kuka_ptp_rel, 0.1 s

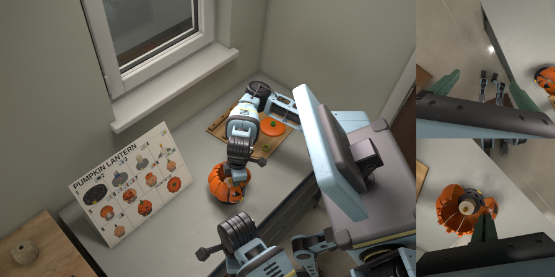R joints 125 43 -80 118 -82 99 70, 444 -171 175, 0 0 -100, -11 99 0, 4. L joints 152 37 -95 96 -65 100 -119, 494 179 307, 0 0 -100, 0 -100 0, 110. Torso joints 337. Base. Camera 574 527 1262, -3 -64 -77, -100 5 -1

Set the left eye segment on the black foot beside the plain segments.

R: GRIP(0.0)
